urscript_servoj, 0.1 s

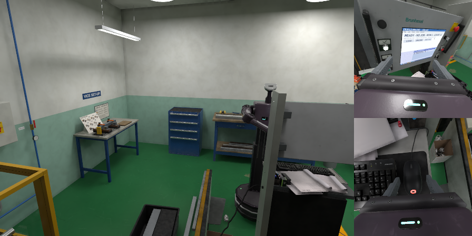R joints 87 6 -118 97 -63 -36 2, 475 14 169, 50 -1 -87, -3 -100 0, 71. L joints 130 103 -102 96 -40 34 -101, 541 479 641, 85 -51 -11, -51 -86 0, 110. Torso joints 884. Base. Camera 2391 -457 1052, -94 -24 -25, -25 97 0
servoj([1.5201, 0.0973, -2.0584, 1.6853, -1.1032, -0.6316, 0.0355]) # right
rq_move(89) # right
servoj([2.2753, 1.7929, -1.7835, 1.6684, -0.6913, 0.5980, -1.7687]) # left
rq_move(1) # left
set_torso([0.884])
set_base([0.000, 0.000, 0.0000])

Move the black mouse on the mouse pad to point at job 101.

servoj([1.4945, 0.0908, -2.0800, 1.6604, -1.0687, -0.6473, 0.0147]) # right
set_base([0.000, 0.000, 0.0004])
